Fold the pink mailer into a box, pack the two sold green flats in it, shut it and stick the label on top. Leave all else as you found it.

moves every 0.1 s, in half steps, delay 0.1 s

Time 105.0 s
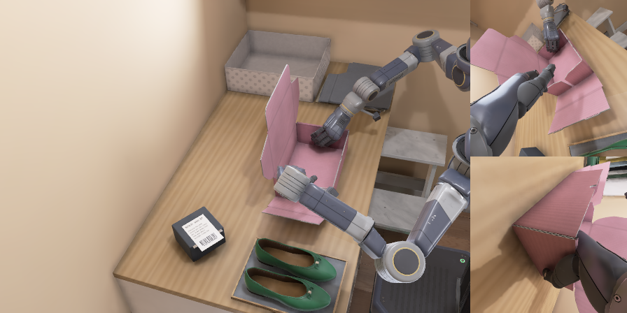C543 R547791576439571535466517407014t509531623i521559623m504561623r487563621l472565609e647735627 L513756479484597520476516404000t564404580i523419605m504416611r486422606l468432591e570741408

L499498492504498501500
L502500499
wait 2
Rt500501499
L501500502
hold
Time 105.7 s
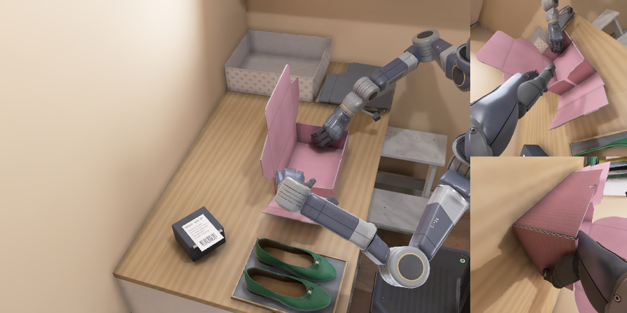C543 R547791576439571535466517407014t509531622i521559623m504561623r487563621l472565609e647735627 L512756478484596521476517404000t564404580i523419605m504416611r486422606l468432591e571741408

L503500501
L503500501
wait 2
Lt502502501i500499502
Lt511522514i499494511m500498503r501499502l500499501
Lt506553533i499483518m500491508r501493508l501495507
Lt479581542i499474514m500485511r501482514l502483514
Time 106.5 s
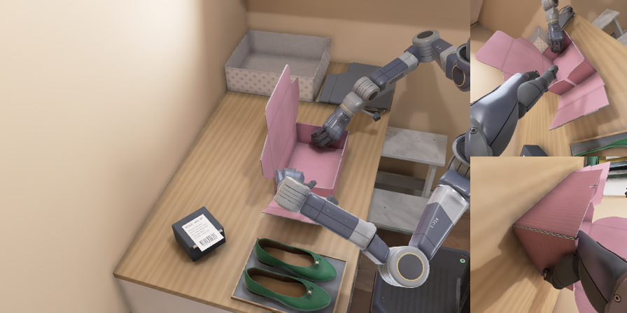C543 R547791576439571535466517407014t509531622i521559623m504561623r487563621l472565609e647735627 L512756478484596521476517404000t571415588i522415612m504414613r487421607l468431592e571741408

Lt444587530i499481507m500485510r501479513l503470511
Lt446559513i499494502m500491505r500483507l503473504
Lt468531499i499501501m500494502
Rt500501500 Lt489512497m500496501r500495501
Lt494505498r500496500l500497499
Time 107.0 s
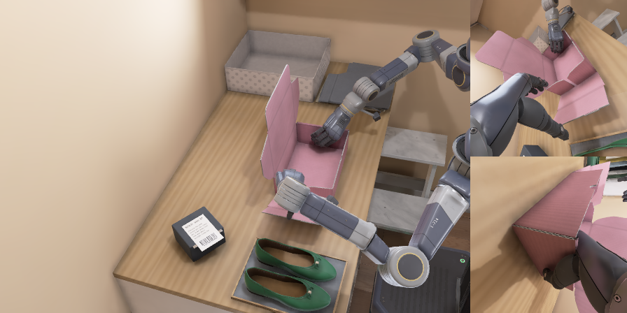C543 R547791576439571535466517407014t509531622i521559623m504561623r487563621l472565609e647735627 L512756478484596521476517404096t520509624i521394624m504396625r487396621l471398603e571741408

Ll501498499
Lt497498500i500501500m500501500r500501500
L501500496503500501500t499486501i500509501m500510500r500510500l501506503
L497500491505496502500t500483501i500512501m500512500r500512500l500508504
L495500487507492502500t500485501i500514501m500512500r500512500
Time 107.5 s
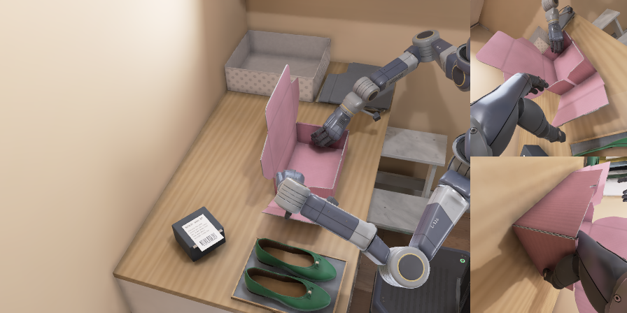C543 R547791576439571535466517407014t509531622i521559623m504561623r487563621l472565609e647735627 L512756477483596523477518405090t515504624i521400625m504399625r487399622l472399604e571742408

L495502487507492502500t500487500i500513500m500512500r500512500l500504502
L496502489507492502500t500486500i500512500m500512500r500512500l500509503
Rt500502500 L496504489508492504500t500487500i500511500m500512500r500512500l500517503
L495504487508492504500t500488500i500512500m500512500r500512500l500518502
L495504487509494501500t500491500i500512500m500512500r500512500l500513500
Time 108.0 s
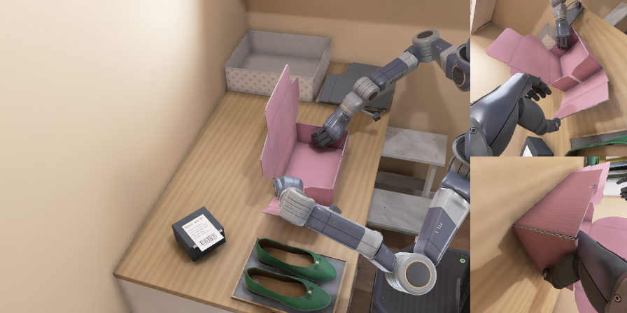C543 R547791576439571535466517407014t509531622i521559623m504561623r487563621l472565609e647735627 L510757474479594528484525404049t515483624i521419625m504418625r487418622l472416609e575746406

Rt500502500 L495504487509494501500t500492500i500512500m500512500r500512500l500511500
L496506489508494504500t500496500l500505500
L498508488508492504500t501493498i500504499m500502499r500506500l500506500e517512494
L497508486510492503500t500499500i500504500m500504500
L497510486510494503500i500501500m500501500r500503500l501504500
